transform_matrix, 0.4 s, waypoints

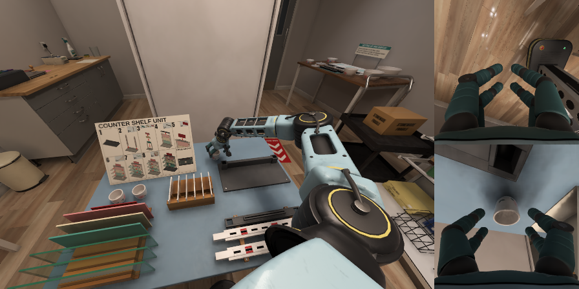R 571 -431 811, 40 -7 -91, 19 98 0, 68, tips 19 -43 131, 19 42 131, -19 42 131, -19 -42 131. L 205 500 949, 0 0 -100, 0 -100 0, 12, tips 19 15 131, 19 -14 131, -19 -14 131, -19 14 131. Base. Head -40 40. Camera 117 -55 1350, 59 -49 -64, -64 -77 0
right matrix: -0.898 0.186 0.398 0.571 0.171 0.983 -0.072 -0.431 -0.405 0.003 -0.915 0.811; gripper: 0.068; thumb: 0.019 -0.043 0.131; index: 0.019 0.042 0.131; middle: -0.019 0.042 0.131; ring: -0.019 -0.042 0.131
left matrix: 1.000 0.004 -0.003 0.205 0.004 -1.000 -0.002 0.500 -0.003 0.002 -1.000 0.949; gripper: 0.012; thumb: 0.019 0.015 0.131; index: 0.019 -0.014 0.131; middle: -0.019 -0.014 0.131; ring: -0.019 0.014 0.131
base: 0.000 0.000 0.000
head: -0.697 0.698

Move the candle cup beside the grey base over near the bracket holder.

right matrix: -0.897 0.179 0.404 0.583 0.163 0.984 -0.074 -0.433 -0.411 -0.001 -0.912 0.779; gripper: 0.069; thumb: 0.019 -0.043 0.130; index: 0.019 0.043 0.131; middle: -0.019 0.043 0.131; ring: -0.019 -0.043 0.131
left matrix: 1.000 0.004 -0.003 0.204 0.004 -1.000 -0.002 0.500 -0.003 0.002 -1.000 0.949; gripper: 0.013; ring: -0.019 0.015 0.131
